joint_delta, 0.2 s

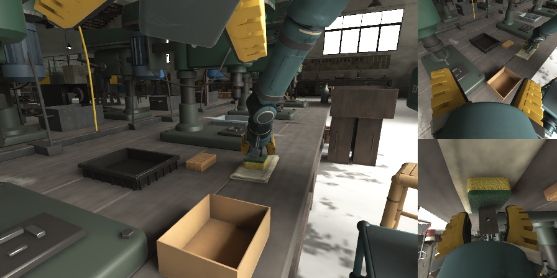R joints -47 100 -52 93 5 18 104, 547 -153 67, 20 -60 -78, 94 33 0, 58. L joints 51 29 -3 112 68 62 16, 456 422 328, 67 -61 -41, -72 -67 -17, 87. Torso joints 83. Camera 339 575 292, 46 -86 -24, -88 -47 -2

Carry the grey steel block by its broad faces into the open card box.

R494447510529502518486499 L499500500500500499500501
